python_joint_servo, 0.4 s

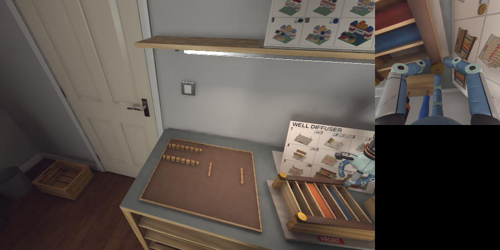R joints 32 58 42 2 75 6, 576 -367 993, -1 -2 -100, 78 -62 0, 35, tips 0 -26 147, 22 13 146, -22 13 146. Torso joints 307. Base. Camera 55 229 1574, 78 18 -60, 22 -98 0
arm.servo_j([0.557, 1.009, 0.734, 0.029, 1.314, 0.113])
arm.gripper.move(0.035)
arm.move_thumb(0.000, -0.026, 0.147)
arm.move_index(0.022, 0.013, 0.146)
arm.move_middle(-0.022, 0.013, 0.146)
torso.move(0.307)
base.move(0.000, 0.000, 0.000)

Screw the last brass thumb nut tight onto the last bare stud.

arm.servo_j([0.559, 1.006, 0.738, 0.036, 1.311, -0.770])
